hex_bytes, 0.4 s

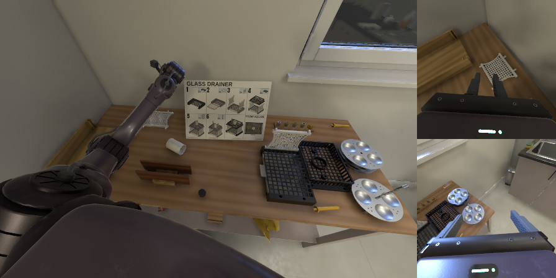R 605 308 20, 61 64 47, 62 -1 -79, 110. L -254 454 626, -60 75 28, 61 20 76, 28. Base. Head 27 50. Camera 666, 0 77 64, 100 0 0

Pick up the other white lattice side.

8017FC7FE800800800000786804B658EC69E4BABF3800800800800800
